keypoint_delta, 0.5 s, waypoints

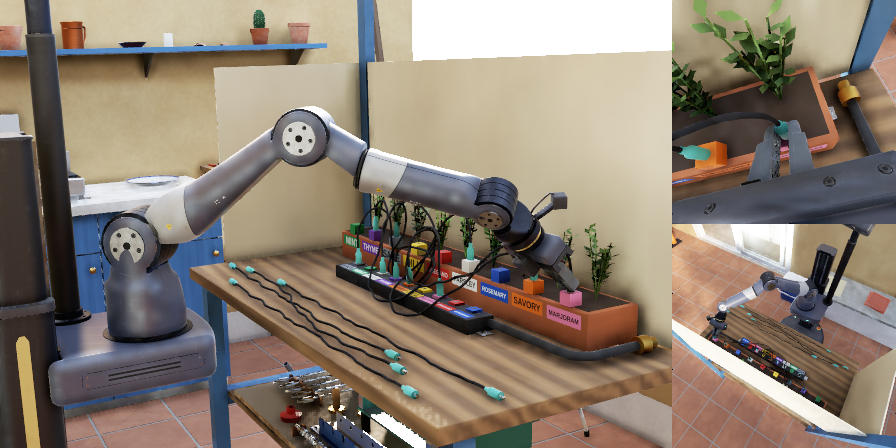R 396 390 1444, 64 70 32, 46 -1 -89, 12. Base. Camera 505, -1 19 98, 100 4 0

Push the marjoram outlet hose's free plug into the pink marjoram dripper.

R501498501491503512505502485 B500500500
